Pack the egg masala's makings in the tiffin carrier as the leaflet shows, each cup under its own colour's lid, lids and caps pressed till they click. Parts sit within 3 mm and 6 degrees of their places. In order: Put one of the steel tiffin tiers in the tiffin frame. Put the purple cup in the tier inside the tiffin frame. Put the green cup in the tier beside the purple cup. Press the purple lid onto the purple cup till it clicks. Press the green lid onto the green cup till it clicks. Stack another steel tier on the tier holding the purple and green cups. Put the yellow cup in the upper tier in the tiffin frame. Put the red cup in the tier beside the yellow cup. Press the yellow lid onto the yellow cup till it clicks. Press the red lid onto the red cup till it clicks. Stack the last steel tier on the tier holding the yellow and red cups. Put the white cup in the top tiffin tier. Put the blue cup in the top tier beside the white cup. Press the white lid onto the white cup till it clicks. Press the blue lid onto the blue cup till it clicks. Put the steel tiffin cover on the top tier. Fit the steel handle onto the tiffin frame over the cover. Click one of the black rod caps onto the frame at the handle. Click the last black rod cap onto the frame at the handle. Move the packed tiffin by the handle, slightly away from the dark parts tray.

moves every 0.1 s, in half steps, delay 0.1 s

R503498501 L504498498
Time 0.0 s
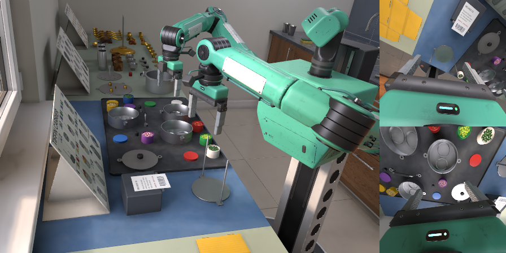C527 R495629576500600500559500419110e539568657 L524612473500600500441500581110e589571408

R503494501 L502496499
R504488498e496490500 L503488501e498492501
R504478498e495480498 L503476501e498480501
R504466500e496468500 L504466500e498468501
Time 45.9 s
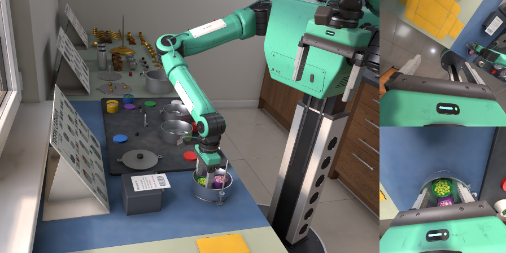C527 R532673491500600500465499594072e493583567 L575557415500600500441500581110e663530402

R501392502
R497388508e481438510
R489390520e478436525
R478404540500502500500e476442545
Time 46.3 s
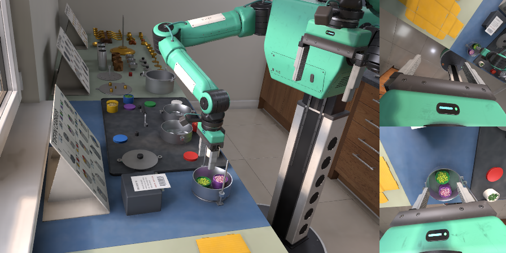C527 R531652491500600500465500594072e489572570 L575557415500600500441500581110e663530402

R462436570500508500500e474458576
R452464592500512500500e476476601
R447486601502514499500e481484610
R443496602502516499500
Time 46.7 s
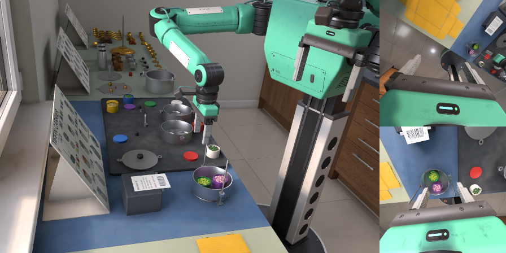C527 R524637504499600500470500595072e484562585 L575557415500600500441500581110e663530402

R443502602500516500500
R444504604500516500500
R446508603500516500500e512494616
R446510603502516499500e518490610
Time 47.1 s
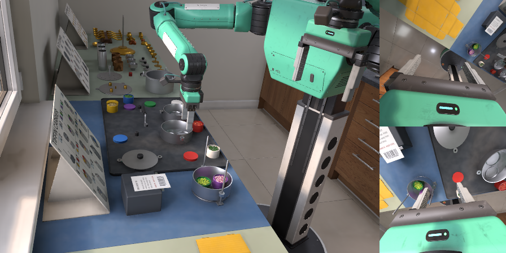C527 R513637525500600500481500598072e483561611 L575557415500600500441500581110e663530402

R445512601503516501500e524490607
R445512601501516502500e532492606
R445514601501516502500e537494604
R445518601500516500500e541496593
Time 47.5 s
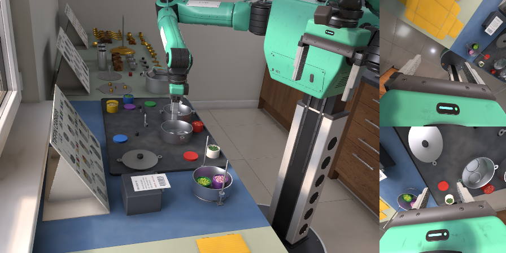C527 R501640547500600500493500600072e488559635 L575557415500600500441500581110e663530402

R446520603502516499500e544492588
R447518601502516499500
R449518600501516502500
R447518601501516502500
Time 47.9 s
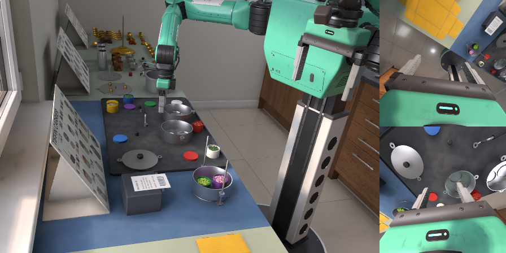C527 R489644568501600500505500600072e498557655 L575557416500600500441500581110e663530402

R447518601501516502500
R447518601500516500500
R447518601500516500500
R448518598501516502500
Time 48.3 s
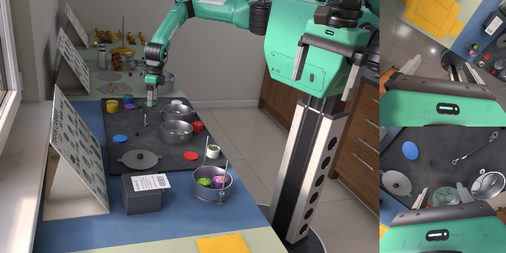C527 R478648589500600500517500599072e508556669 L575557416500600500441500581110e663530402

R449518600501516502500
R449518600500516500500
R449518600500516500500
R448520598501514502500
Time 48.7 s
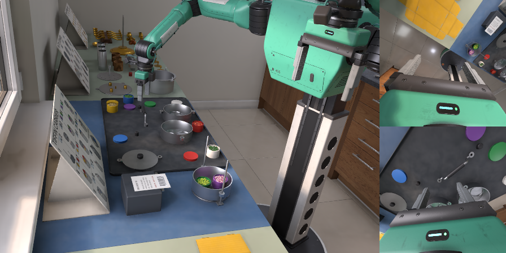C527 R466653610501600500529500596072e516554676 L575557416500600500441500581110e663530402

R448524598501516502500
R451528595501516502500
R452536592501516502500
R456546586500516500500
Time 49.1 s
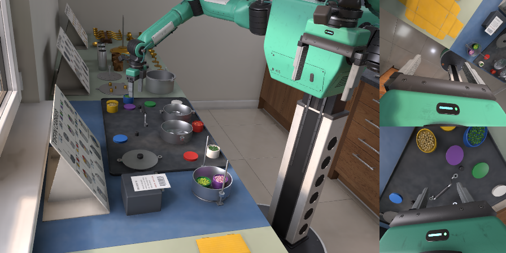C527 R455658631500600500539500592072e518554678 L575557416500600500441500581110e663530402

R464556569500514500500
R475558549501510502500
R489546526501506502500e473512477
R498530510
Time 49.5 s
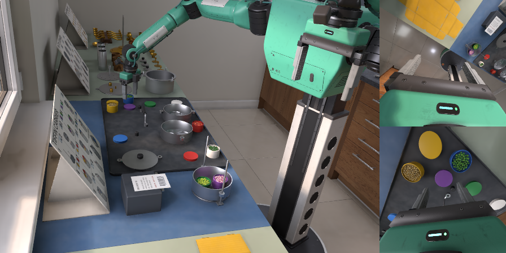C527 R446670646501600500548500588072e514557674 L574557416500600500441500581110e663530402

hold
hold
R503498501
hold
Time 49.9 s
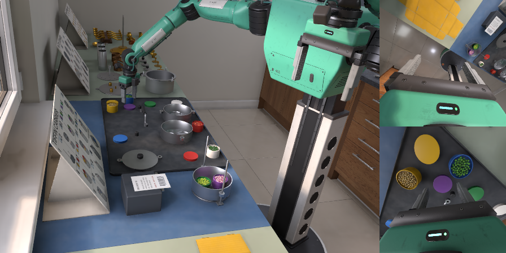C527 R446674647500600500549500587072e512558672 L575557416500600500441500581110e663530402

R504504498
R507520495
R507534495
R505542496
